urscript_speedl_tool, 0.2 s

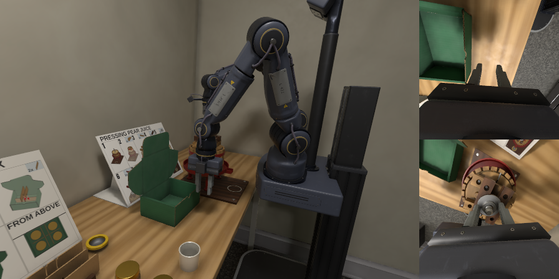R 3 210 1005, 0 100 0, -14 0 99, 43. L 0 359 705, 0 100 0, 93 0 -36, 32. Base. Camera 482, 1 24 97, 100 -6 0

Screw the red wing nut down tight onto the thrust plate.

speedl(in_tool([-0.002, 0.009, -0.077, 0.00, 0.00, 0.00]), a=5) # right
rq_move(155) # right
speedl(in_tool([0.000, 0.000, 0.000, 0.00, 0.00, 0.00]), a=5) # left
rq_move(180) # left
set_base([0.000, 0.000, 0.00])
